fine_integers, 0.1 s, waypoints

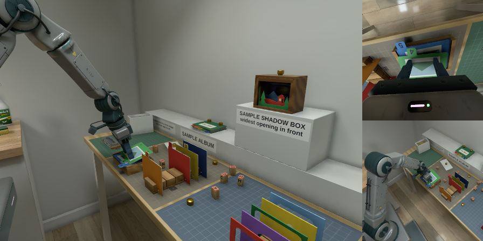R 545 195 59, 27 2 -96, 1 100 2, 56. Base. Camera 317 -604 408, 49 83 -26, 86 -52 -2
54496,19467,5908,226,28691,302,5580,0,0,0

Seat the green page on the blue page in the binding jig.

54076,19648,5597,-254,28686,309,5582,28,0,-7
